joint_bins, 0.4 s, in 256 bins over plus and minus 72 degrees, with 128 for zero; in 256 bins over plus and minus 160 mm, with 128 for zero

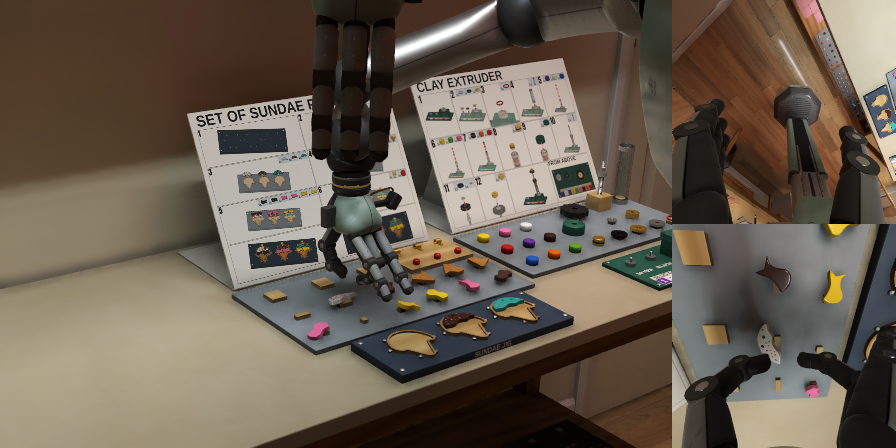R joints 53 67 -75 80 -70 -7 -34, 451 -491 54, -4 4 -100, -69 72 6, 27, tips 0 -23 129, 23 101 130, 0 21 130, -23 102 129. L joints 153 32 -127 114 -72 47 -107, 449 185 507, 0 0 -100, 0 -100 0, 126, tips 0 76 145, 23 -74 147, 0 -74 147, -23 -74 147. Torso joints 812. Base. Camera 434 1120 765, 3 -93 -36, -100 -4 4

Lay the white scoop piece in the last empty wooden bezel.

129 125 126 122 130 128 113 53 128 128 128 128 128 128 128 128 128 128 128 128 128 128 128 128 128 128 128 255 128 128 128 128 128 128 128 128 128 128 128 128 128 128 128 128
